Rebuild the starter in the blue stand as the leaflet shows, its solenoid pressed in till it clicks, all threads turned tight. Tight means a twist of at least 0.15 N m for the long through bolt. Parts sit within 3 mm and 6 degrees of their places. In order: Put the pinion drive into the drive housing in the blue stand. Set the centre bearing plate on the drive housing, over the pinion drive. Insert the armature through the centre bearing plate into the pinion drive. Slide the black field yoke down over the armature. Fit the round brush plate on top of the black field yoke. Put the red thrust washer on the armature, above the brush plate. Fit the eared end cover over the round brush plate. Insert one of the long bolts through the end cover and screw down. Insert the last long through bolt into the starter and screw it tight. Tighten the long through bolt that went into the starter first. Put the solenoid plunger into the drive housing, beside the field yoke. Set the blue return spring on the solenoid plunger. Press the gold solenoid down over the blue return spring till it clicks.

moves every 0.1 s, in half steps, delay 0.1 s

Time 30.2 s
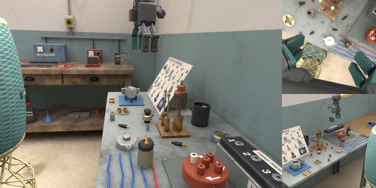C516 R502508422499600500531500405112e453426315

hold
B500500498
B500500491
B500500482
B500500473
B500500464
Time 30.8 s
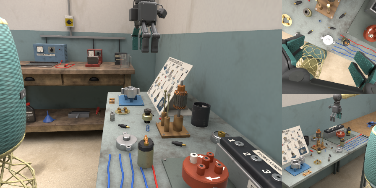C516 R503508416499600499528500404112e451426312

R499500498 B500500455
B500500448
R499498498 B500500442
B500500436
B500500430
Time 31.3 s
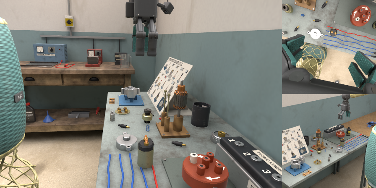C516 R501508386499600500509500400112e432426294

B500500425
R498500500 B500500422
B500500420
B500500419
R500498500 B500500419
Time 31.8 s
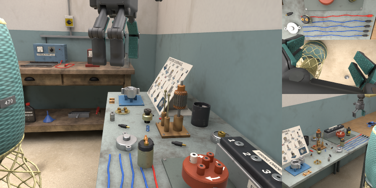C516 R488508341499600500480500402112e396426274

B500500418
B500500420
B500500423
B500500428
B500500432
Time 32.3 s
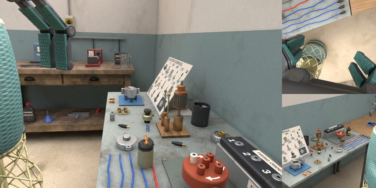C516 R461508302499600501452500412112e354426264

R501500502 B500500438
B500500444
B500500451
R501500502 B500500459
B500500468
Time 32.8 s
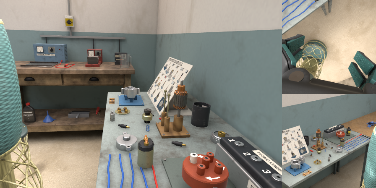C516 R436508279499600501434500424112e321426266

R503500503 B500500476
B500500485
R503500503 B499500494
B492500499
B480500501
